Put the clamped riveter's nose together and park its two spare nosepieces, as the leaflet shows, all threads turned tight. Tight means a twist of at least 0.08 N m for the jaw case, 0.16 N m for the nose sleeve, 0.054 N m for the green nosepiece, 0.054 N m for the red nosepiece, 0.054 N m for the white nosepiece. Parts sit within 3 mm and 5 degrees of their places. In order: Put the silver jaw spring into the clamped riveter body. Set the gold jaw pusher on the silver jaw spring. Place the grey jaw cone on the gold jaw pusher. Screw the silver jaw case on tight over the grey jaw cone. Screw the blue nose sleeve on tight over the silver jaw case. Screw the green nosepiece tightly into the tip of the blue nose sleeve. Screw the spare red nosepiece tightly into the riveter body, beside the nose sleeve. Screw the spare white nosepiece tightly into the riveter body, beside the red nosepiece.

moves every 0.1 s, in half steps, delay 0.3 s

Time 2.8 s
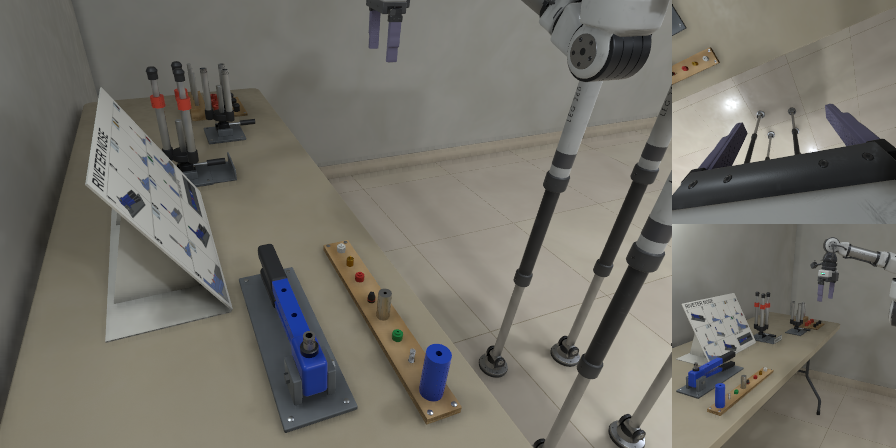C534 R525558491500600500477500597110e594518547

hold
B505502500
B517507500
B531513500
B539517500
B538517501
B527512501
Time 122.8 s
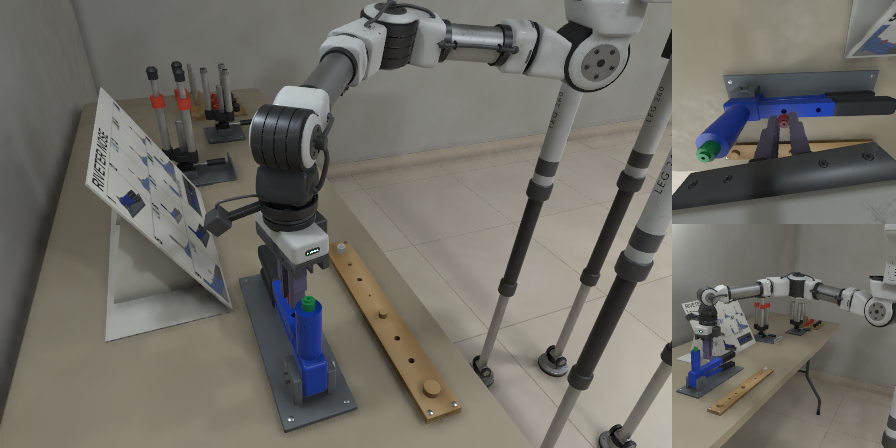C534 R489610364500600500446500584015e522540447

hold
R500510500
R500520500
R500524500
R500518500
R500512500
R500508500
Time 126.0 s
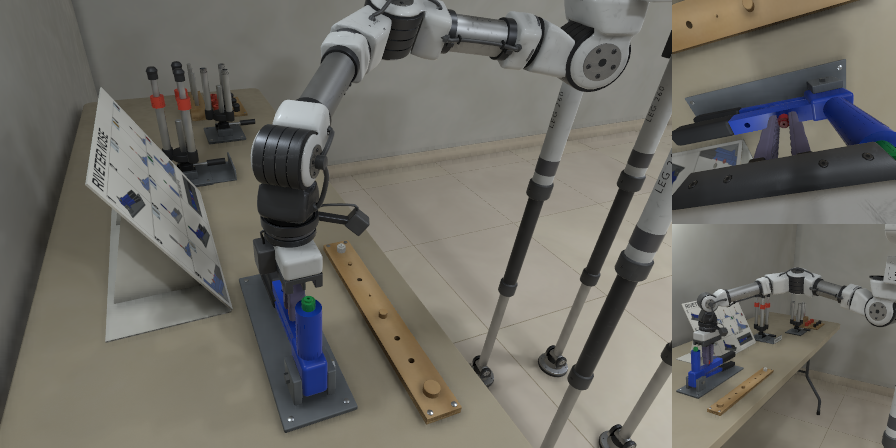C534 R489615364500600500504500400015e523534445

R500502500500624500500
R500502500500616500510
R500502500500574500500
R500502500500530500500
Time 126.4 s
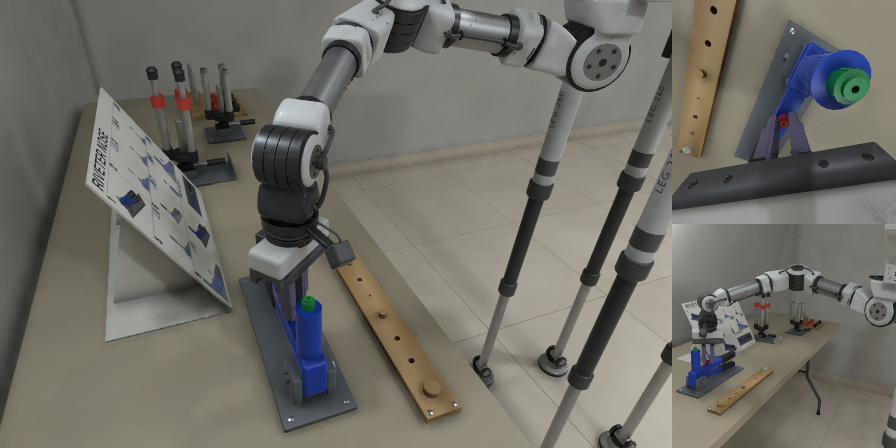C534 R489615364500600500432500426015e524530443

hold
hold
hold
R500500500500450500500
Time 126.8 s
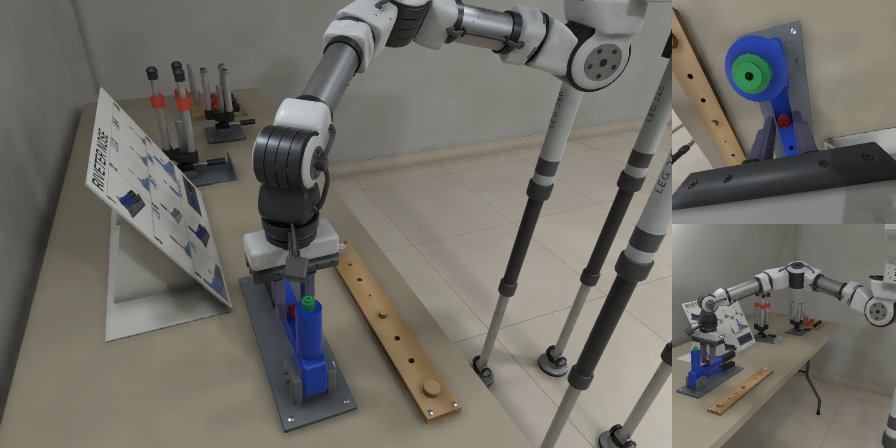C534 R489616364500600500407500463025e524529443

R500500500500400500500
R500500500500378500500
R498500500500376500500
R498500502500376500500
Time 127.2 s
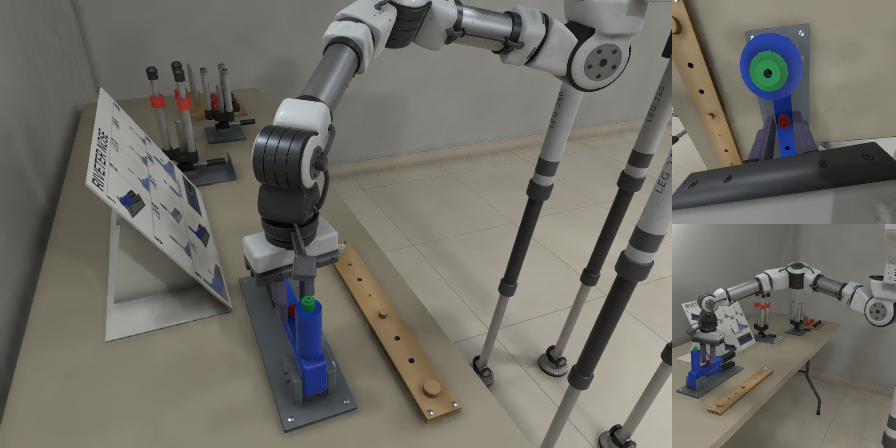C534 R489616364500600500425500434025e524531443

R500500502500376500500
R500500500500376500500
R500500498500376500500
R500500500500376500500
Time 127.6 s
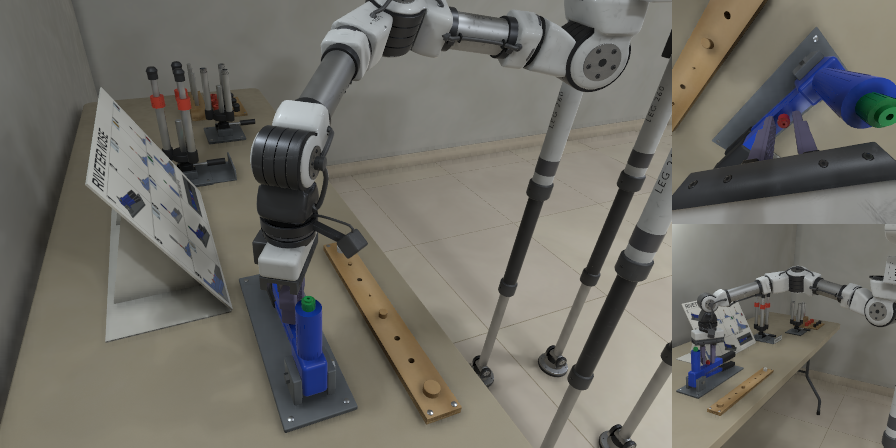C534 R489616364500600500515500401025e523534445

R500500500500376500500
R500500500500376500500
R500500500500376500500
R500500500500376500500
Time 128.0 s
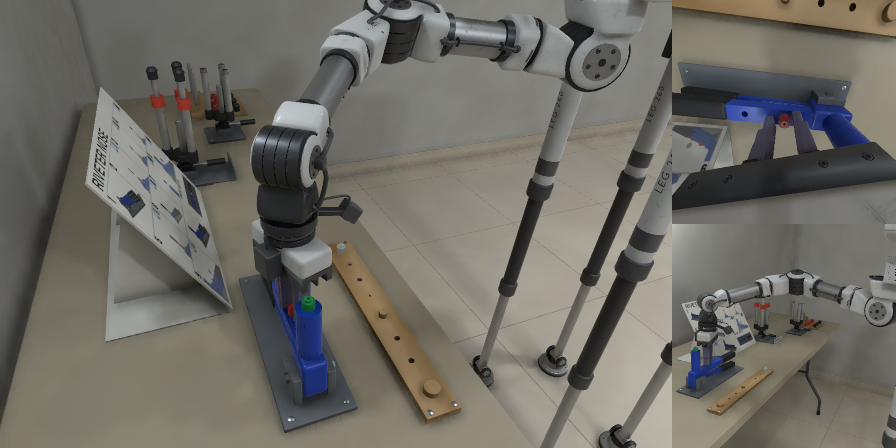C534 R489616364500600500586500449025e522537446

R500500500500376500500
R500502500500378500500
R500500500500376500500
R500500500500376500500
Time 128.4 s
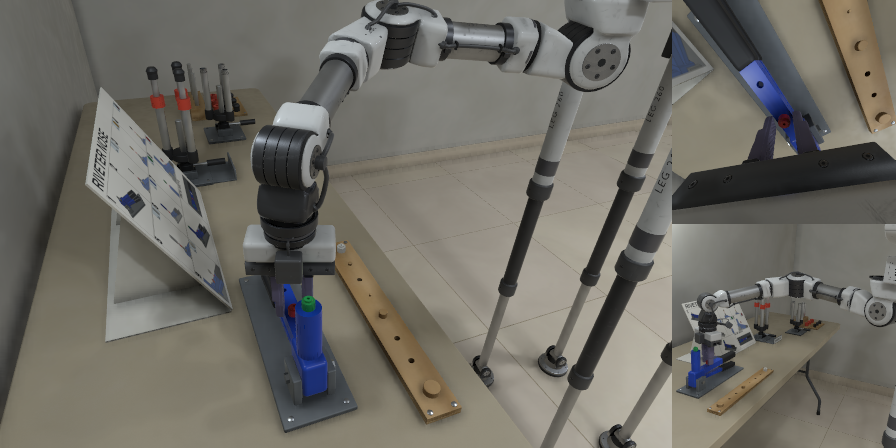C534 R489616364500600500597500525025e522540446

R500500500500376500500
R500500500500376500500
R500500500500376500500
R500500500502376500500
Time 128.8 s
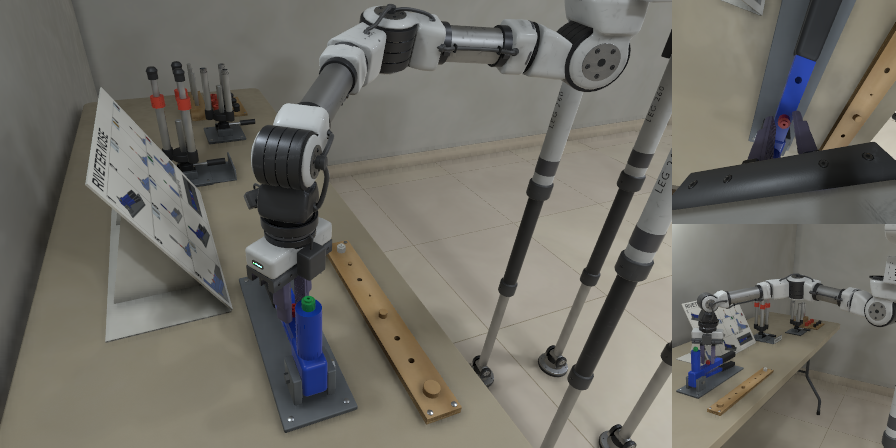C534 R489616364500600500542500591025e522542447

R500500500502384500483
R500500500500426500500
R500500500500472500500
hold
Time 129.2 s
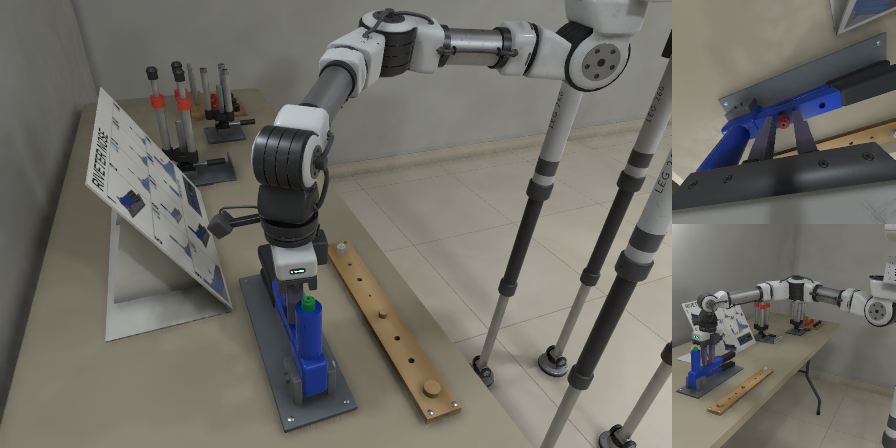C534 R489616364500600500451500587025e522543447

hold
R500500500500500500500
R500500500500508500500
R500500500500550500500
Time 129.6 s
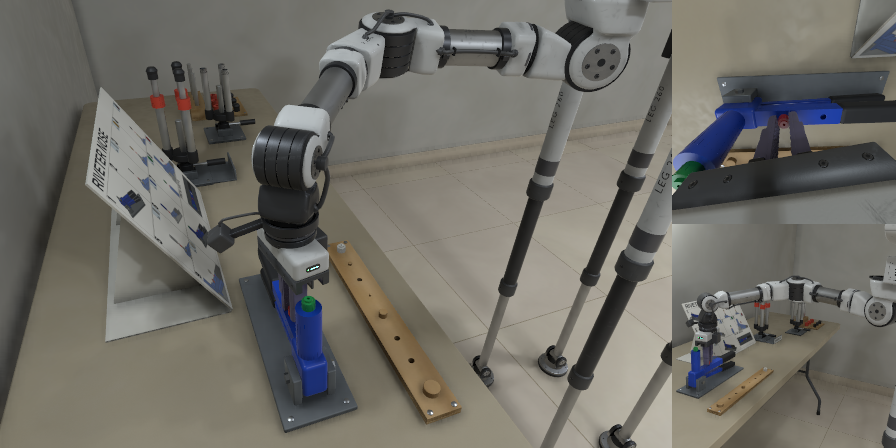C534 R489616364500600500447500585015e522543447

R500500500500594500500
R500500500500618500500
R500500500500622500500
R500500500500624500500
